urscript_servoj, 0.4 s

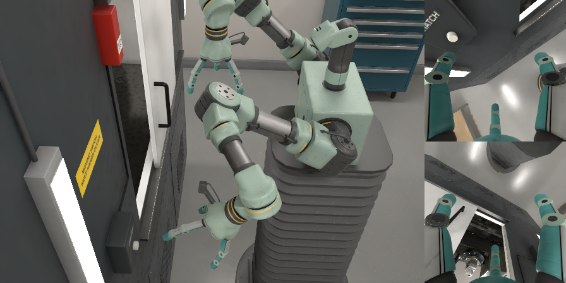R joints 134 4 -86 76 -97 133 120, 381 45 1422, 0 0 -100, 0 100 0, 142, tips 0 -82 147, 71 41 147, -71 41 147. L joints 117 -2 88 122 -40 -127 9, 411 466 1250, 60 -10 -79, -15 -99 1, 142, tips 0 82 147, 71 -41 147, -71 -41 147. Torso joints 489. Camera 344 1073 2128, 3 -74 -68, -100 -5 0
servoj([2.3319, 0.0645, -1.5029, 1.3201, -1.6983, 2.3213, 2.0988]) # right
rq_move(0) # right
set_thumb([0.000, -0.082, 0.147]) # right
set_index([0.071, 0.041, 0.147]) # right
set_middle([-0.071, 0.041, 0.147]) # right
servoj([2.0483, -0.0410, 1.5402, 2.1285, -0.6967, -2.2094, 0.1556]) # left
rq_move(0) # left
set_thumb([0.000, 0.082, 0.147]) # left
set_index([0.071, -0.041, 0.147]) # left
set_middle([-0.071, -0.041, 0.147]) # left
set_torso([0.489])

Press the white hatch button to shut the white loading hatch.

servoj([2.3323, 0.0676, -1.5017, 1.3242, -1.6977, 2.3213, 2.1007]) # right
servoj([2.0045, 0.0189, 1.7079, 2.1523, -0.5090, -2.1859, 0.0246]) # left
